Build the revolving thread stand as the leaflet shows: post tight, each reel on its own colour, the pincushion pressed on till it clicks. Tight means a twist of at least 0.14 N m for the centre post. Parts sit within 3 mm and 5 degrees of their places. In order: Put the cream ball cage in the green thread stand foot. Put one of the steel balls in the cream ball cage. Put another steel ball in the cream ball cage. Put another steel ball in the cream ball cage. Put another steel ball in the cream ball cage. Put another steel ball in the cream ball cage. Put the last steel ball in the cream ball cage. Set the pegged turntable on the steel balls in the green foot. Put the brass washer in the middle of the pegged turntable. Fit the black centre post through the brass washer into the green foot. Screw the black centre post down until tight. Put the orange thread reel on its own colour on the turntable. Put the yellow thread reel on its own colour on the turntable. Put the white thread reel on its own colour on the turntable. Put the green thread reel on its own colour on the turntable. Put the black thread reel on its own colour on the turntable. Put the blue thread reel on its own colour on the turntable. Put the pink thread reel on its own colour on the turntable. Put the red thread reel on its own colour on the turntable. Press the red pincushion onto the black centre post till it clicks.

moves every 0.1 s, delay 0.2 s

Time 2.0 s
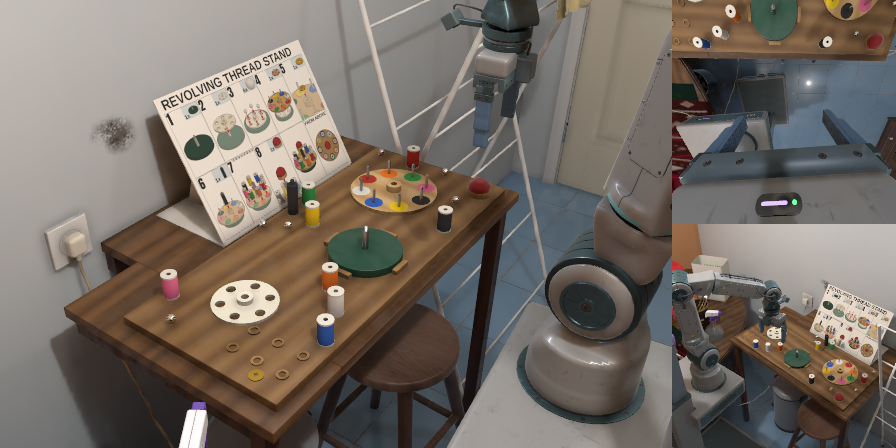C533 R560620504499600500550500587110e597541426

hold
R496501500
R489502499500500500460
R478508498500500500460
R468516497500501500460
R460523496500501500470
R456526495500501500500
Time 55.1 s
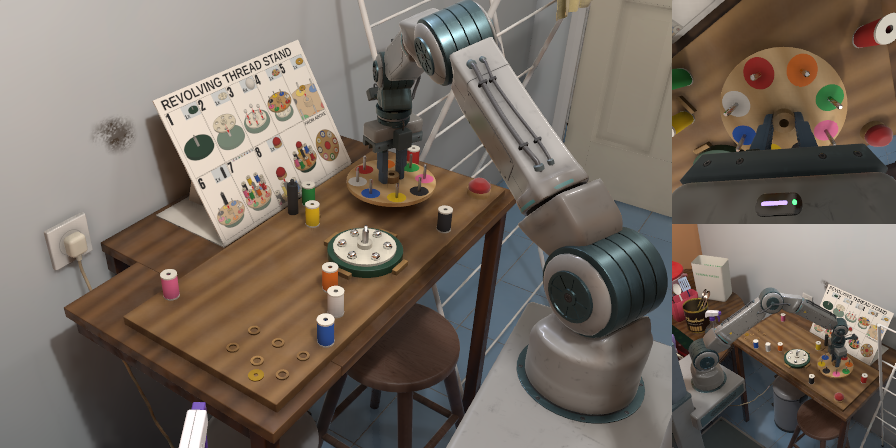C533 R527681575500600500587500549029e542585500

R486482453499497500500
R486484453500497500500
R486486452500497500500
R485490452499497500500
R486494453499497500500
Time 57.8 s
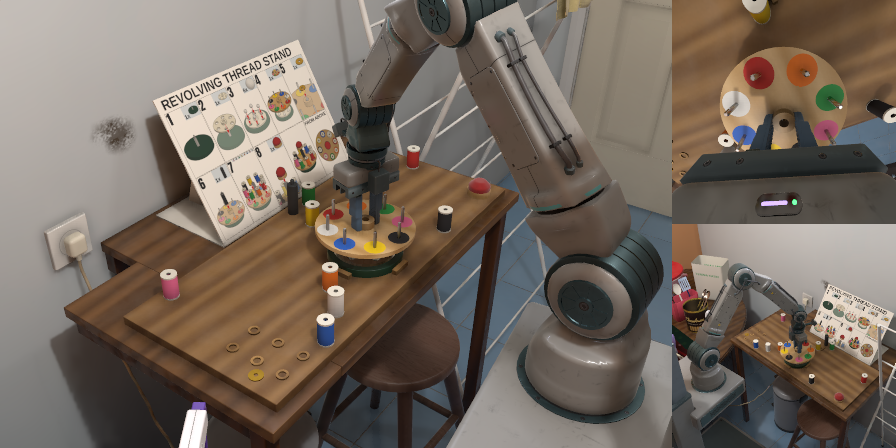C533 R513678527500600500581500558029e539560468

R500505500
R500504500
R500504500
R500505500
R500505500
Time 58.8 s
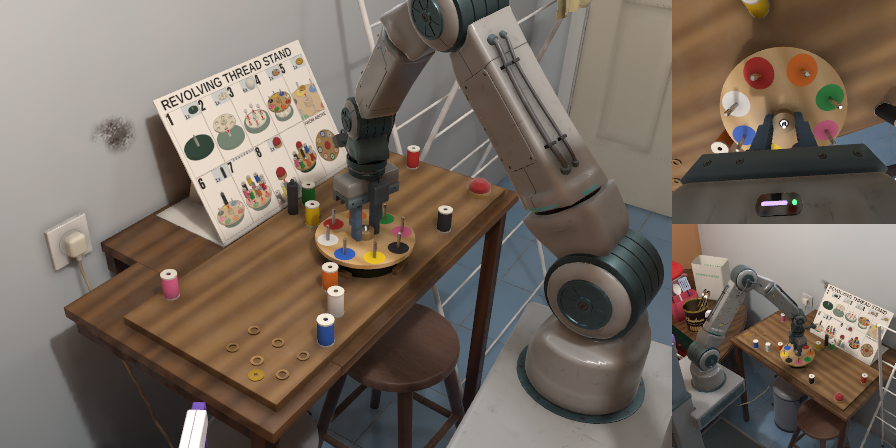C533 R513684527500600500581500558029e537562470

hold
R500500500500500500511
hold
hold
hold
R500495499
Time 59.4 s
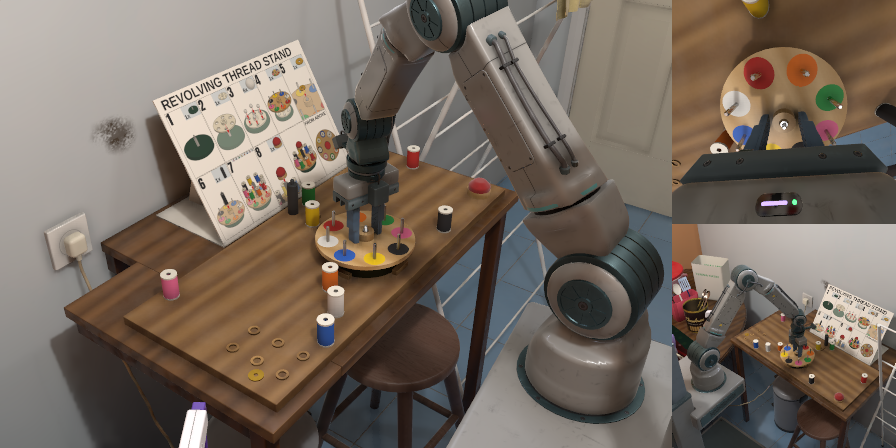C533 R513684527500600500581500558040e537562471

R499486498
R495477492
R490472482500499500500
R483476470500498500497
R478485460500498500500
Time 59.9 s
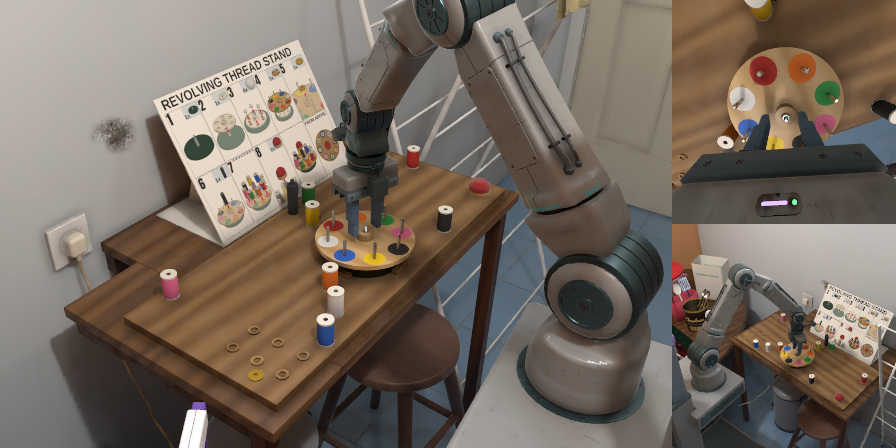C533 R512680527500600500581500558040e538559467

R475496454500497499500
R473504452499497500500
R473508453499497500500
R474510453500497500500
R474511453500496500500
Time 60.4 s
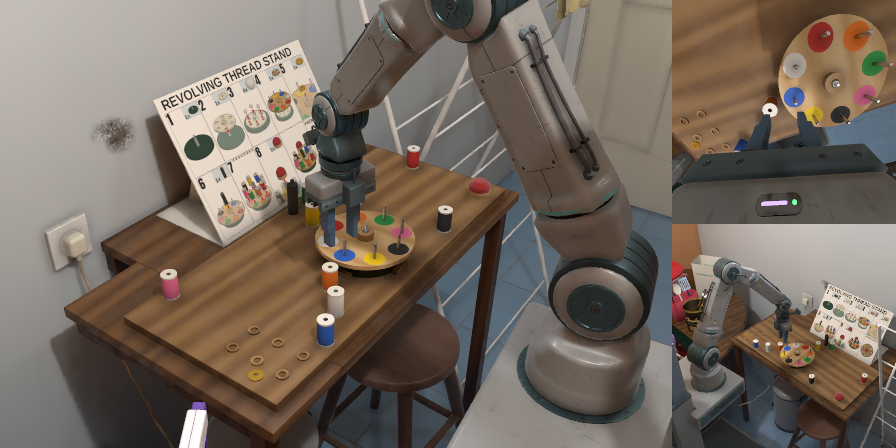C533 R502672507500600500579500561037e540553453

R474511453500496500500
R474511453500496500500
R474512453500497500500
R474512454500497500500
R474512454499497501500
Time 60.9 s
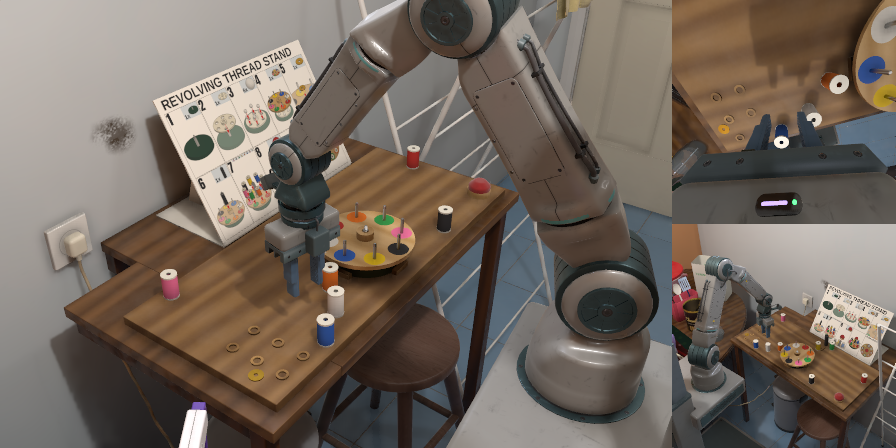C533 R486678478500600500574500567037e534554443

R476513456499497501500
R479514462500498500500
R484513471
R490511482500499500500
R495508492
